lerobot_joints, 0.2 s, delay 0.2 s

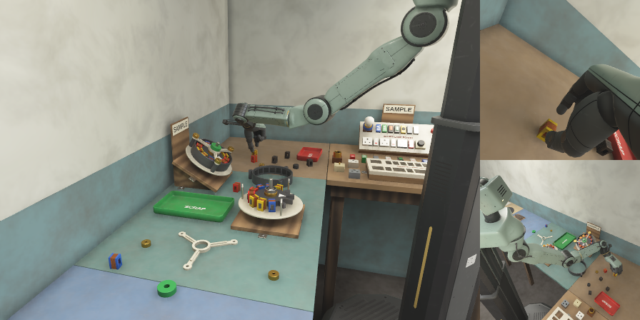R joints -28 42 47 -50 -84 87, 759 169 53, 13 -19 -97, 55 -80 23, 19, tips 19 30 149, 20 83 150, 8 52 89, -13 49 80. Torso joints 654. Base. Camera -581 990 512, 83 -46 -32, -48 -87 0
{"j1.pos": -28.0, "j2.pos": 42.0, "j3.pos": 46.8, "j4.pos": -50.4, "j5.pos": -84.5, "j6.pos": 86.9, "grip.pos": 16, "thumb_x.pos": 19.5, "thumb_y.pos": 29.6, "thumb_z.pos": 148.5, "index_x.pos": 19.9, "index_y.pos": 83.0, "index_z.pos": 150.0, "middle_x.pos": 7.9, "middle_y.pos": 52.2, "middle_z.pos": 89.1, "ring_x.pos": -13.4, "ring_y.pos": 48.8, "ring_z.pos": 79.5, "t1.pos": 654.0, "forward.pos": 0.0, "left.pos": 0.0, "turn_left.pos": 0.0}

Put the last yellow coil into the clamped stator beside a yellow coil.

{"j1.pos": -28.0, "j2.pos": 42.5, "j3.pos": 43.1, "j4.pos": -50.7, "j5.pos": -82.2, "j6.pos": 89.5, "grip.pos": 16, "thumb_x.pos": 19.2, "thumb_y.pos": 29.9, "thumb_z.pos": 148.6, "index_x.pos": 19.6, "index_y.pos": 82.5, "index_z.pos": 149.9, "middle_x.pos": 8.3, "middle_y.pos": 52.6, "middle_z.pos": 88.7, "ring_x.pos": -13.5, "ring_y.pos": 49.2, "ring_z.pos": 79.0, "t1.pos": 654.0, "forward.pos": 0.0, "left.pos": 0.0, "turn_left.pos": 0.0}
